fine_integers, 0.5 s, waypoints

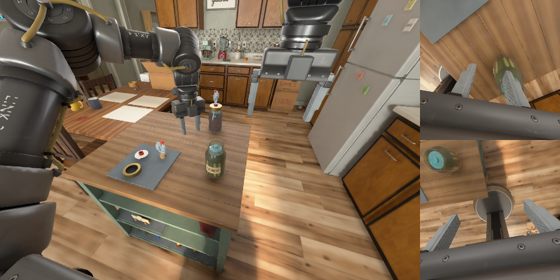R 455 -53 390, 0 0 -100, 0 -100 0, 110. L 577 217 224, 0 0 -100, 67 -75 0, 48. Base. Camera 135 23 530, 77 20 -60, 25 -97 0
45478,-5338,38990,31409,6,-21,11000,57696,21670,22425,29312,11200,6,4761,0,0,0

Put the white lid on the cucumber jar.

45414,-5454,39029,31419,-3,-5,11000,57700,38530,17961,26698,16502,-83,4761,9,0,-1
